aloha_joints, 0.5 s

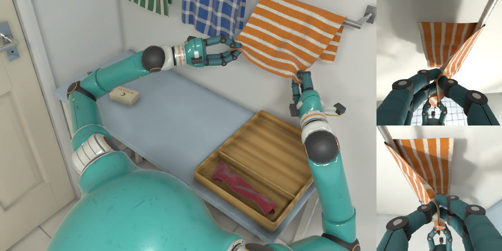R joints 84 34 1 132 -139 75 19, 551 -56 383, 76 65 7, 9 -1 -100, 0, tips 0 -9 146, 12 2 146, -12 2 147. L joints 68 79 2 129 -119 36 33, 551 151 391, 74 -66 9, -11 1 99, 0, tips 0 4 146, 12 -5 148, -12 -6 147. Torso joints 310. Base. Camera -257 -363 966, 56 47 -68, 65 -76 1
[1.188, 1.375, 0.028, 2.257, -2.069, 0.635, 0.578, 0.00, 0.000, 0.004, 0.146, 0.012, -0.005, 0.148, -0.012, -0.006, 0.147, 1.458, 0.601, 0.019, 2.310, -2.426, 1.305, 0.334, 0.00, 0.000, -0.009, 0.146, 0.012, 0.002, 0.146, -0.012, 0.002, 0.147, 0.310, 0.000, 0.000, 0.000]

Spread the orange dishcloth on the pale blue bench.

[1.254, 1.516, 0.097, 2.286, -1.790, 0.781, 0.680, 0.00, 0.000, -0.015, 0.136, 0.012, 0.011, 0.140, -0.012, 0.008, 0.141, 1.617, 0.637, 0.053, 2.350, -2.276, 1.594, 0.559, 0.00, 0.000, 0.009, 0.137, 0.012, -0.010, 0.140, -0.012, -0.012, 0.139, 0.310, 0.000, 0.000, 0.000]
